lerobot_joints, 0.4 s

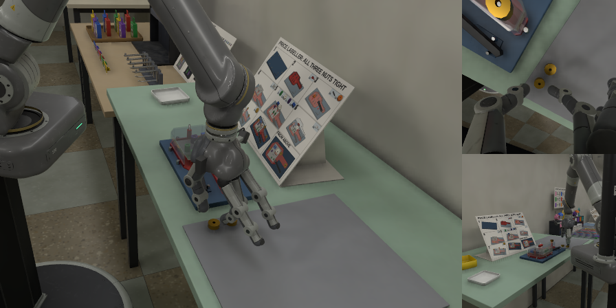R joints -15 26 -32 113 5 54 -13, 541 -97 913, 0 0 -100, 88 -48 0, 34, tips 0 -30 176, 30 124 157, 0 28 178, -30 125 157. Torso joints 718. Base. Camera 608 -770 1450, -6 86 -51, 99 12 9
{"j1.pos": -15.3, "j2.pos": 26.4, "j3.pos": -32.0, "j4.pos": 112.8, "j5.pos": 5.0, "j6.pos": 53.7, "j7.pos": -13.1, "grip.pos": 22, "thumb_x.pos": 0.0, "thumb_y.pos": -29.9, "thumb_z.pos": 175.9, "index_x.pos": 30.3, "index_y.pos": 124.3, "index_z.pos": 156.5, "middle_x.pos": 0.0, "middle_y.pos": 27.6, "middle_z.pos": 177.8, "ring_x.pos": -30.3, "ring_y.pos": 124.9, "ring_z.pos": 156.8, "t1.pos": 718.3, "forward.pos": 0.0, "left.pos": 0.0, "turn_left.pos": 0.0}

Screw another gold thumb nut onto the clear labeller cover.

{"j1.pos": -14.1, "j2.pos": 28.9, "j3.pos": -30.5, "j4.pos": 113.4, "j5.pos": 8.0, "j6.pos": 50.2, "j7.pos": -13.5, "grip.pos": 23, "thumb_x.pos": 0.0, "thumb_y.pos": -30.1, "thumb_z.pos": 175.8, "index_x.pos": 30.3, "index_y.pos": 124.0, "index_z.pos": 156.0, "middle_x.pos": 0.0, "middle_y.pos": 27.2, "middle_z.pos": 177.7, "ring_x.pos": -30.3, "ring_y.pos": 124.8, "ring_z.pos": 156.9, "t1.pos": 718.3, "forward.pos": 0.0, "left.pos": 0.0, "turn_left.pos": 0.0}
